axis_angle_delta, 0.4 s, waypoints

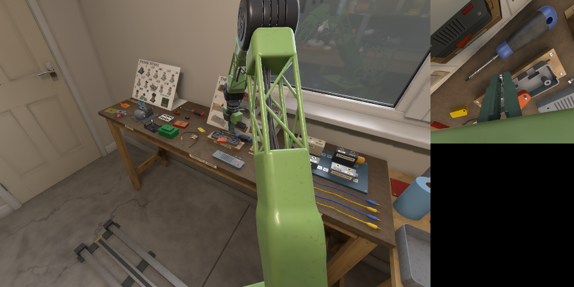R 870 -95 43, 0 0 -100, -93 -36 0, 8. Head -12 38. Camera 24 177 652, 77 -16 -61, -21 -98 0

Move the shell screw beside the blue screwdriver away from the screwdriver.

position: -3.4 7.3 1.9; rotation: -0.03 -0.06 1.00 27.3; gripper: 0.7
head: -0.1 0.0
